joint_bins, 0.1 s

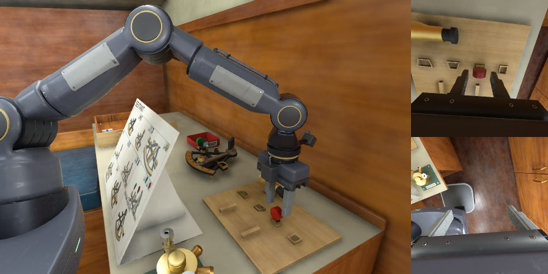R joints 12 -12 5 94 -19 95 -10, 300 -354 395, 0 0 -100, 0 -100 0, 110. L joints -12 63 -1 62 -22 61 38, 608 89 66, 0 0 -100, 27 -96 0, 44. Torso joints 583. Base. Camera 365 -324 406, 17 92 -34, 98 -19 -3

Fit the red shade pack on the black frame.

128 128 128 128 128 128 128 255 130 130 129 128 126 127 127 101 128 128 128 128
